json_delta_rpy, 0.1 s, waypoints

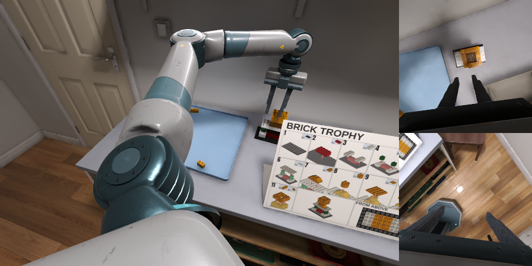R 441 -280 247, 0 0 -100, 0 -100 0, 128. L 595 520 180, 0 0 -100, 65 -76 0, 39. Base. Head 68 41. Camera 87 78 590, 28 70 -66, 93 -38 0

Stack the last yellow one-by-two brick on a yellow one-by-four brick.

{"right": {"position": {"x": -0.3, "y": -0.3, "z": -0.3}, "rotation": {"roll": 0.0, "pitch": -0.1, "yaw": 0.0}}, "left": {"position": {"x": -42.0, "y": -1.8, "z": -11.7}, "rotation": {"roll": -0.1, "pitch": 0.1, "yaw": -1.5}}, "base": {"forward": -0.4, "left": -0.4, "turn_left": 0.0}}
